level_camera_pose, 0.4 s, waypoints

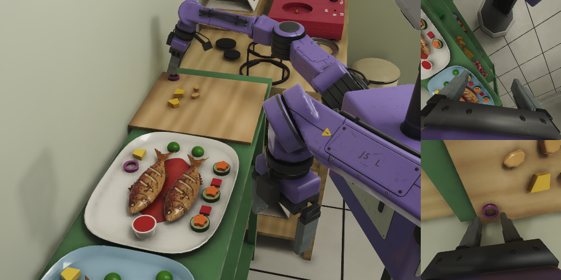R -125 785 1440, -30 95 7, -24 0 -97, 43. L 112 578 533, 0 100 0, 56 0 -83, 94. Base. Camera 844, 0 61 79, 100 0 0
R469696610470595507476500403043 L528645383500600500556500417094 B500500500

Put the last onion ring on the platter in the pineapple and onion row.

R469701610470595507476500403046
